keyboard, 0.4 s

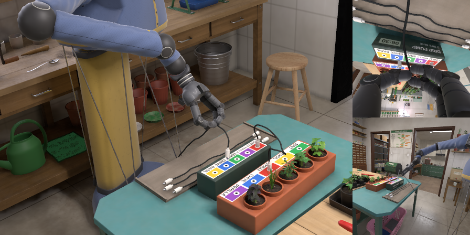R 81 909 1607, 51 75 -42, 62 1 78, 0, tips 0 -11 160, 15 7 161, -15 4 160. Base. Camera 1878, -3 47 88, 100 7 0

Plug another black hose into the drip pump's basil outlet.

> d28 f6 s27 k1 q4 l2
